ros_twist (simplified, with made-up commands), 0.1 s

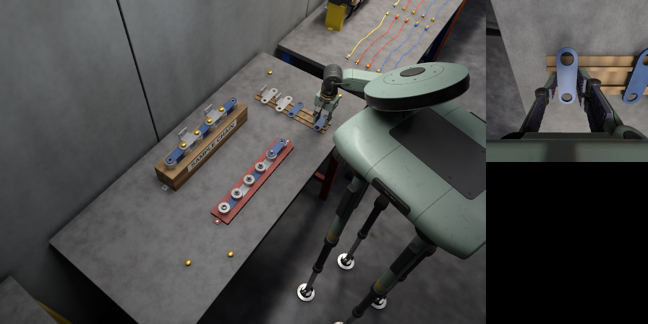R 493 -121 32, 0 0 -100, 95 31 0, 35. Base. Camera -203 782 1259, 47 -33 -81, -58 -82 0

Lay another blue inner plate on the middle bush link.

twist: {linear: {x: 0.000, y: 0.000, z: 0.000}, angular: {x: 0.00, y: 0.00, z: 0.00}}
gripper: {position: 0.000}
cmd_vel: {linear: {x: 0.000, y: 0.000}, angular: {z: 0.00}}
